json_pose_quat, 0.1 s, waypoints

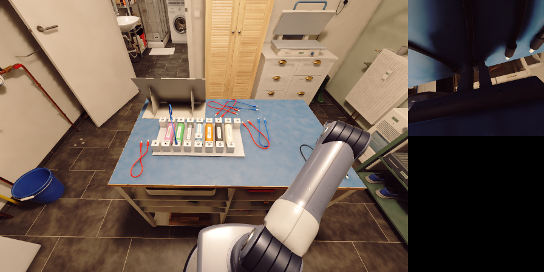R 394 -422 17, -62 1 -78, -2 -100 0, 12. Base. Camera 20 153 692, 68 1 -74, 2 -100 0
{"arm": {"position": [0.394, -0.422, 0.017], "rotation": [0.004, -0.944, 0.010, 0.329], "gripper": 0.012}, "base": [0.000, 0.000, 0.000]}

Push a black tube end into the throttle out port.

{"arm": {"position": [0.398, -0.418, 0.030], "rotation": [0.003, -0.945, 0.009, 0.327], "gripper": 0.000}, "base": [0.001, 0.000, -0.001]}
